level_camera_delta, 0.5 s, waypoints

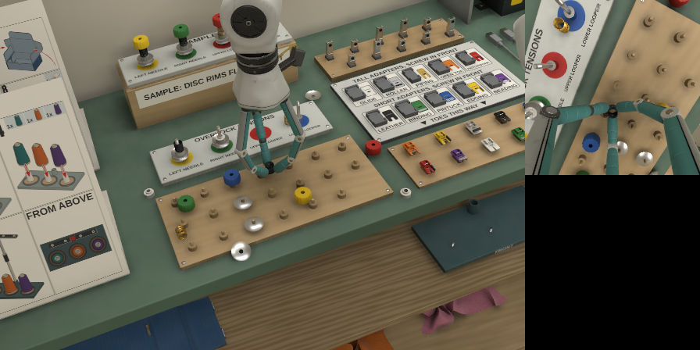R -52 707 740, 0 100 0, 27 0 -96, 11, tips 0 -12 199, 11 6 199, -10 6 199. Base. Camera 732, -6 70 71, 100 9 0

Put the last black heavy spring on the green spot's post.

R431452565500499500489t500504499i494497497m505497498 B500500500
